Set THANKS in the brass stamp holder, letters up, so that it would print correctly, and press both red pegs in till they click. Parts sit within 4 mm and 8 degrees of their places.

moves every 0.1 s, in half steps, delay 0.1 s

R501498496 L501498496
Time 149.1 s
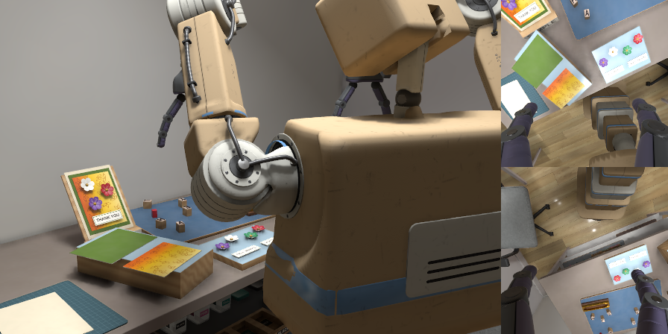C515 R563551533500600500408500462126t500426646i500574647e608488496 L470558511500600500592500538126t500575646i500426647e480496456

R501494496 L501494496e502496501
R501484496e492492505 L501484496e503480492
R503470497e490480509 L501468496e504464489
R501456498e486470508 L501454496e507456494
R501446498e483460500 L503446497e509458503
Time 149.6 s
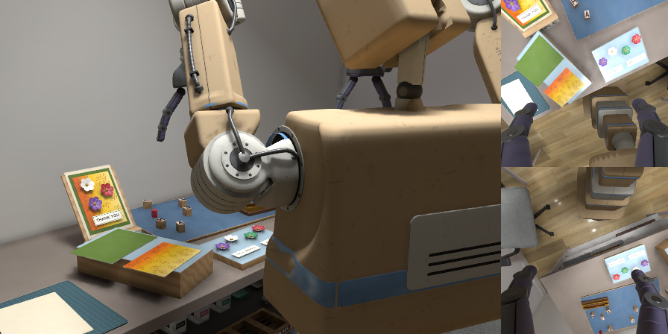C515 R563547533500600500408500462126t500426646i500574647e607486497 L470553511500600500592500538126t500575646i500426647e481492454

R501440498e480456490 L503440499e512464513
R503444497e486456493 L501444498e510466514
R503450497e492456499 L501450498e505462510
R501454496e493458502 L501454496e504460508
R501452498e494458500 L501454496e504462508
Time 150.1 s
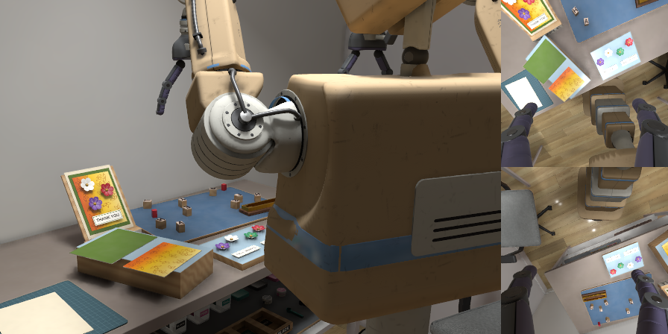C515 R563533533500600500408500462126t500426646i500574647e605474495 L470540511500600500592500538126t500575646i500426647e483480455

R501452498e494456500 L501452498e505462508
R501452498e496458500 L501452498e505462508
R503452497e496458500 L503452497e505462508
R503454497e497458503 L503454497e505462510
R503466497e504462512 L501464496e500466513
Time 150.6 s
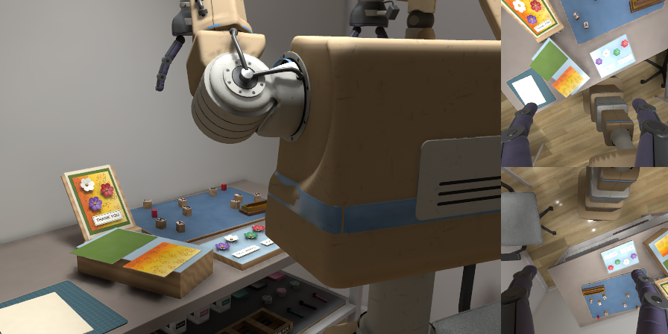C515 R563520533500600500408500462126t500426646i500574647e604461495 L471527511500600500592500538126t500575646i500426647e484469456

R501478498e502474511 L501476498e498478510
Le500494506
hold
hold
hold
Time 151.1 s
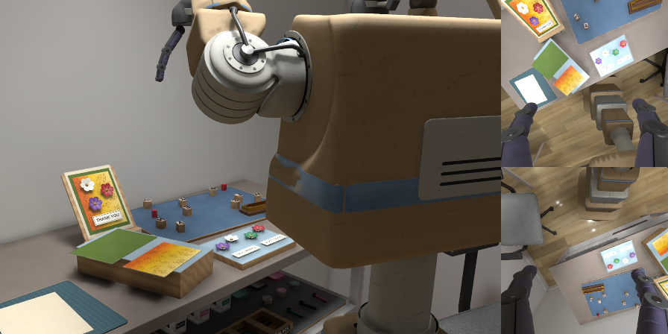C515 R563517533500600500408500462126t500426646i500574647e605455497 L470524512500600500592500538126t500575646i500426647e483464457

hold
hold
B500499504
B499496511
B499493518
B499491524
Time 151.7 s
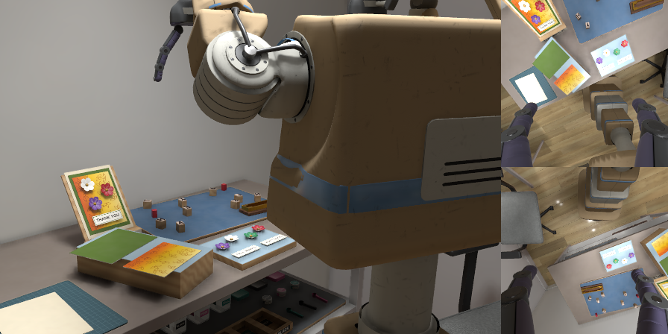C515 R562517533500600500408500460126t500426646i500574647e605455497 L470524510500600500592500540126t500575646i500426647e484464456

B499489532
B498488538
B498485544
B498483550
B498481555
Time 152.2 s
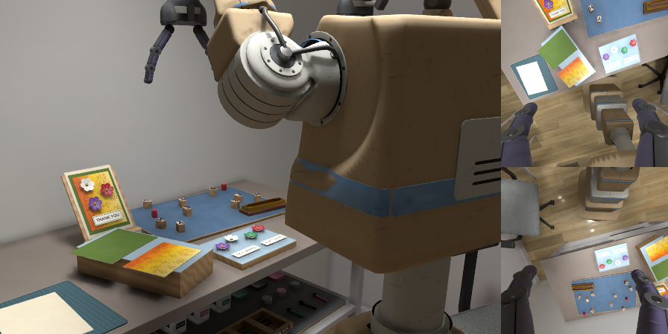C515 R554517534500600500415500448126t500426646i500574647e602455504 L466524499500600500585500552126t500575646i500426647e487464448

B498479561
B498476567
B498475571
B498474574
B498473579
